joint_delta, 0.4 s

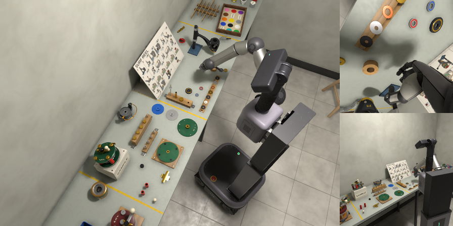R joints 131 15 22 101 -97 -44 -15, 558 -203 89, 38 -83 -42, 31 54 -78, 20, tips 14 16 91, 14 62 92, 6 37 62, -8 34 55. Torso joints 699. Base. Camera -141 798 1515, 36 -34 -87, -68 -73 0

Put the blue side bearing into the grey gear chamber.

R488577579515644547416497t500501500i500500500m499500500r500500500 B500500500
